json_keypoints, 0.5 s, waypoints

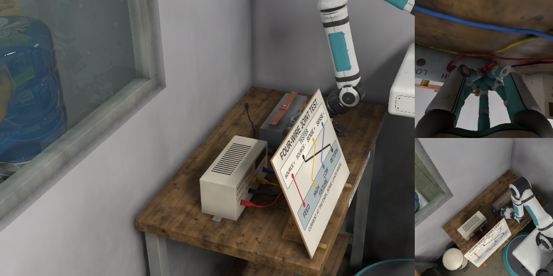R 484 -36 54, 70 1 -72, 46 76 45, 3, tips 0 -12 145, 16 2 145, 5 6 143, -5 7 143, -5 -3 142. Base. Camera -12 1611 1069, 38 -77 -51, -91 -42 -5
{"arm": {"points": [400.4, -36.7, 140.3, 478.7, -44.6, 49.0, 489.2, -27.0, 59.4], "thumb": [0.0, -11.5, 144.9], "index": [15.8, 2.2, 144.7], "middle": [5.1, 6.2, 142.7], "ring": [-5.2, 7.3, 143.0], "little": [-5.4, -2.9, 141.6]}, "base": [0.0, 0.0, 0.000]}

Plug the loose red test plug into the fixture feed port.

{"arm": {"points": [405.2, -36.0, 140.6, 482.7, -45.2, 48.6, 494.2, -26.6, 59.7], "thumb": [0.0, 6.1, 133.3], "index": [-10.4, 3.7, 126.9], "middle": [-7.7, -10.3, 126.8], "ring": [7.3, -10.1, 126.9], "little": [12.3, 4.4, 126.8]}, "base": [0.3, 0.0, 0.000]}
